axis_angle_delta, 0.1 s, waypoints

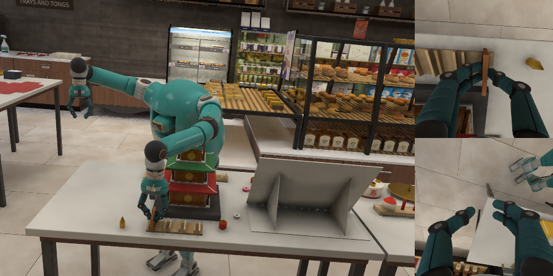R 472 -232 213, 0 0 -100, -85 53 0, 31, tips 0 -24 145, 12 23 146, -12 24 146. L 634 461 46, -1 0 -100, 63 -78 0, 5, tips 0 13 146, 12 -10 147, -12 -9 147. Base. Camera 1332 1192 678, -75 -57 -32, -63 78 8

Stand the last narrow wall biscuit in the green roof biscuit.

right position: 0.0 0.0 0.1; rotation: 0.75 0.57 0.34 0.5; gripper: 3.2; thumb: 0.0 -0.1 0.0; index: 0.0 0.0 0.0; middle: 0.0 0.0 0.0
left position: 0.0 0.0 -0.1; gripper: 0.0; thumb: 0.0 -1.2 -0.6; index: 0.0 0.9 -0.5; middle: 0.0 1.1 -0.5
base: 0.0 0.0 0.0
